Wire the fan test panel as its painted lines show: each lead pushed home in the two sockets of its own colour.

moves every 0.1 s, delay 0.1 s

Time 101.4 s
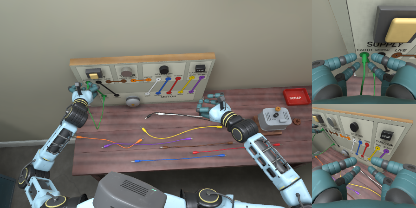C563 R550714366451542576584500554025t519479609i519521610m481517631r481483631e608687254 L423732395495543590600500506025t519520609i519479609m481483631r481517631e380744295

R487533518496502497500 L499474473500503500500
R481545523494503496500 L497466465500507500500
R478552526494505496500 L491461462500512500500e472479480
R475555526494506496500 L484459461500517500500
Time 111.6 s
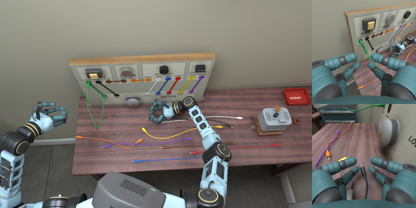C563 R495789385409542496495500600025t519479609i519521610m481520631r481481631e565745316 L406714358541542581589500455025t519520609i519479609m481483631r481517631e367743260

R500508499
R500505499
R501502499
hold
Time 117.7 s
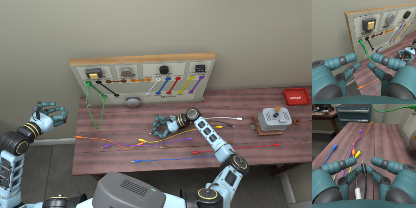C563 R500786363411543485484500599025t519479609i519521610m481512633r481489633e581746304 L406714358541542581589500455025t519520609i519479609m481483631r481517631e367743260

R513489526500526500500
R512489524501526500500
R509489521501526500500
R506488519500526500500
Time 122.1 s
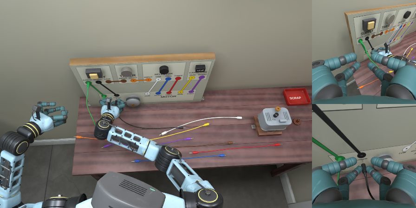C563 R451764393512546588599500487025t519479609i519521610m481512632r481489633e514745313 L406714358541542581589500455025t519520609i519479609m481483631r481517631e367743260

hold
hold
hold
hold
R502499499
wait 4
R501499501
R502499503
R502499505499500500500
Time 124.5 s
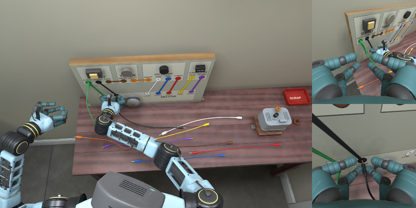C563 R451764397512547587599499487025t519479609i519521610m481512632r481489633e513742315 L406714358541542581589500455025t519520609i519479609m481483631r481517631e367743260

hold
R501500500
R501500502
R501499504
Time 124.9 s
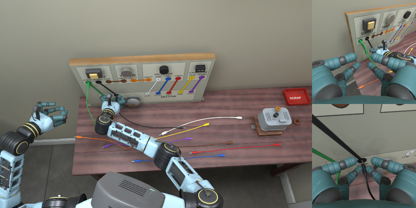C563 R451764398512547587599499487025t519479609i519521610m481512632r481489633e514742315 L406714358541542581589500455025t519520609i519479609m481483631r481517631e367743260

R501499506
R501499507e496492503
Re497493503
hold
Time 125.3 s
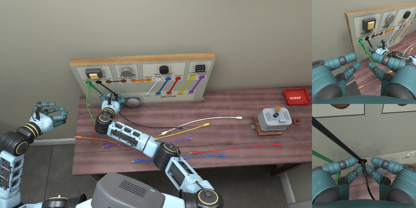C563 R451764399512547587599499487025t519479609i519521610m481512632r481489632e513740316 L406714358541542581589500455025t519520609i519479609m481483631r481517631e367743260

hold
hold
R502499491
R503499482
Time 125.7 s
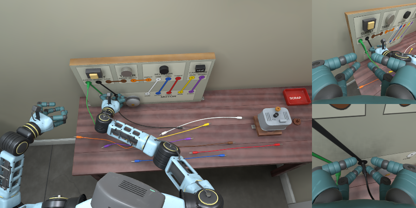C563 R451764399512547587599499487025t519479609i519521610m481512632r481489632e513740316 L406714358541542581589500455025t519520609i519479609m481483631r481517631e367743260

R503500480
R502499482
hold
R501499495
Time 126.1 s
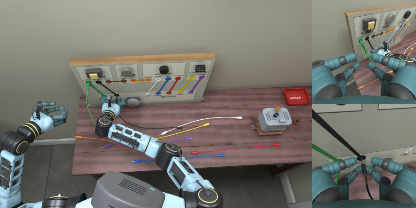C563 R452764395511547587599499487025t519479609i519521610m481512632r481488633e515743315 L406714358541542581589500455025t519520609i519479609m481483631r481517631e367743260

hold
hold
hold
hold
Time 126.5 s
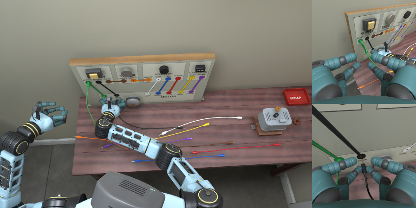C563 R451764394512547587599499487025t519479609i519521610m481512632r481488633e515743315 L406714358541542581589500455025t519520609i519479609m481483631r481517631e367743260

R501499500
R501499503499500501500
R500499505499499501500
R500499505
R500499505
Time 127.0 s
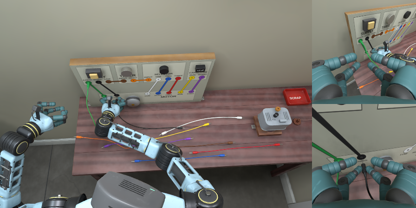C563 R451764395511548587599500487025t519479609i519521610m481512632r481488633e515743315 L406714358541542581589500455025t519520609i519479609m481483631r481517631e367743260

R501499505
R501499504
R501499504
R501499503
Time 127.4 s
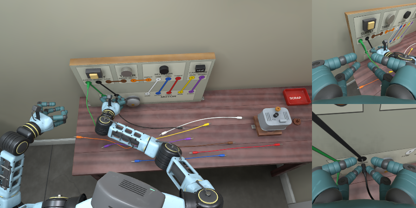C563 R451764397511548587599500488025t519479609i519521610m481512632r481488633e514742315 L406714358541542581589500455025t519520609i519479609m481483631r481517631e367743260

R501499502
hold
hold
hold
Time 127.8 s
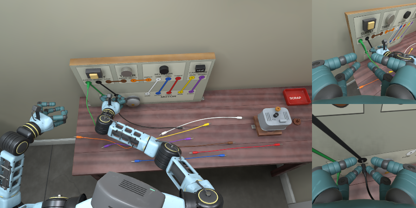C563 R451764398511548587599500488025t519479609i519521610m481512632r481488633e514741315 L406714358541542581589500455025t519520609i519479609m481483631r481517631e367743260

R501500501
R501500503
R501499505
R501499506
R501500507
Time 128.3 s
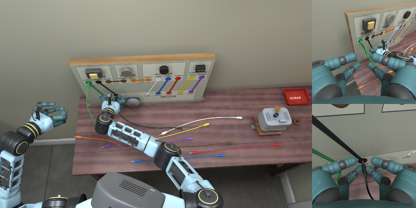C563 R451764398511548587599500488025t519479609i519521610m481512632r481489633e513741316 L406714358541542581589500455025t519520609i519479609m481483631r481517631e367743260

R501500506
hold
hold
hold
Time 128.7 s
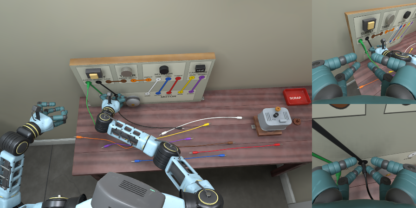C563 R451764400511548587599500488025t519479609i519521610m481512632r481489632e513740316 L406714358541542581589500455025t519520609i519479609m481483631r481517631e367743260

Rm500502500r500499500
Rm500508500r500492500
Rm500508499
Rm500508499r500492499
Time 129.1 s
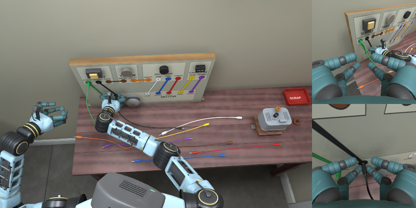C563 R451764400511548587599500488025t519479609i519521610m481514632r481487632e513740316 L406714358541542581589500455025t519520609i519479609m481483631r481517631e367743260

Rm500501499r500498499
Rm500498500r500501499
hold
hold
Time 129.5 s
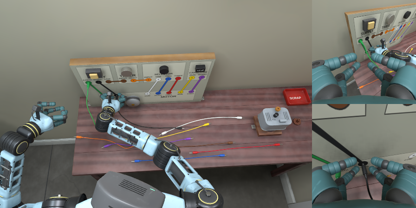C563 R451764400511548587599500488025t519479609i519521610m481519631r481481632e513740316 L406714358541542581589500455025t519520609i519479609m481483631r481517631e367743260

Rm500499500
Rr500501500
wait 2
R502500495500495500500
R503502491501490500500e522512504
R504503487501486500500
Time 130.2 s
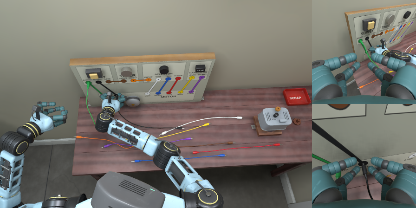C563 R451764400510548587599500489025t519479609i519521610m481517632r481483631e513740316 L406714358541542581589500455025t519520609i519479609m481483631r481517631e367743260

R504503486501486500500
R503502489501489500500
hold
hold
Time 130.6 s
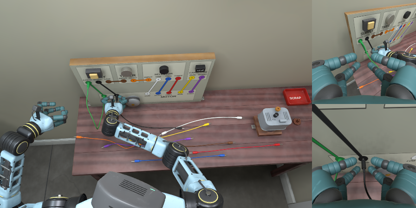C563 R451765396497547588600500503025t519479609i519521610m481517632r481483631e523745317 L406714358541542581589500455025t519520609i519479609m481483631r481517631e367743260

hold
hold
hold
Rm500492500r500507500
Rm500488498r500511498
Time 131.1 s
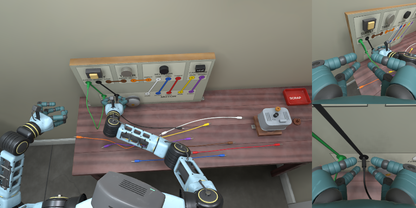C563 R451765396495547588600500506025t519479609i519521610m481517632r481483631e524746317 L406714358541542581589500455025t519520609i519479609m481483631r481517631e367743260

Rm500488497r500511497
hold
Rm500491496r500509497
Rm500487494r500513495
Rm500485493r500513495
Rr500514494
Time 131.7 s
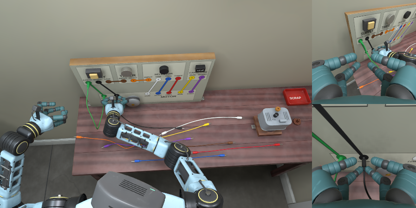C563 R451765396495547588600500506025t519479609i519521610m481509631r481492631e524746317 L406714358541542581589500455025t519520609i519479609m481483631r481517631e367743260

Rr500515493
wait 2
R501500504
R501500508
R501500511
R501501513
R501501513m500492497r500506497
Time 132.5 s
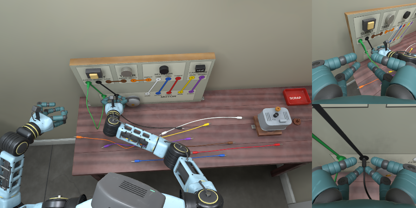C563 R451765397495547588600500506025t519479609i519521610m481509631r481492630e523745317 L406714358541542581589500455025t519520609i519479609m481483631r481517631e367743260

R501501511m500488495r500509496
Rm500486494r500512495
Rr500513494
R502500505
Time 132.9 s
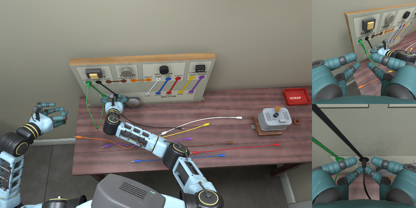C563 R451765398495548588600500506025t519479609i519521610m481509630r481491630e522745317 L406714357541542581589500455025t519520609i519479609m481483631r481517631e367743260

R502500502m500486494
R502500499
R502499497
R502499496
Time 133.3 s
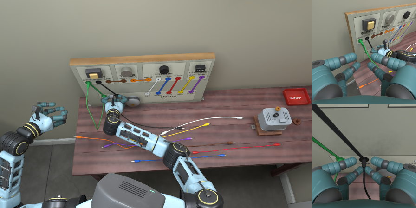C563 R451765398495547588600500506025t519479609i519521610m481509630r481491630e523745317 L406714358541542581589500455025t519520609i519479609m481483631r481517631e367743260

R502499497m500495499r500505499
Rm500491497r500509497
Rm500488495r500512496
Rm500486494r500513495
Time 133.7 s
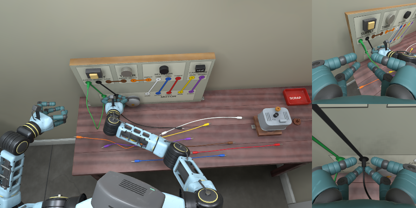C563 R451765397495547588600500506025t519479609i519521610m481509631r481490631e523746317 L406714358541542581589500455025t519520609i519479609m481483631r481517631e367743260

Rm500485493r500515494
Rm500499497r500501497
Rm500507499r500493499
hold
Rm500508499r500493499
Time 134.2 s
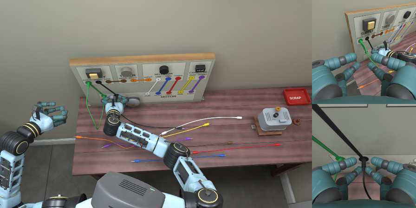C563 R451765397495547588600500506025t519479609i519521610m481511630r481488630e524746317 L406714358541542581589500455025t519520609i519479609m481483631r481517631e367743260

Rm500506501r500495501
Rm500503501r500498501
Rr500500501
Rm500499501
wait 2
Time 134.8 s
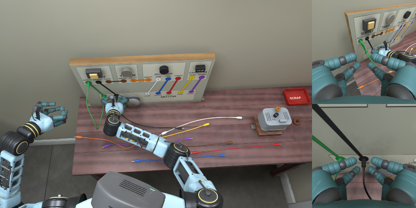C563 R451765397495547588600500506025t519479609i519521610m481517631r481483631e524746317 L406714358541542581589500455025t519520609i519479609m481483631r481517631e367743260

R504487489e506499503
R508474480500499500500e512502502
R517462472500497500500e520510498
R527456470500495500500e527513496
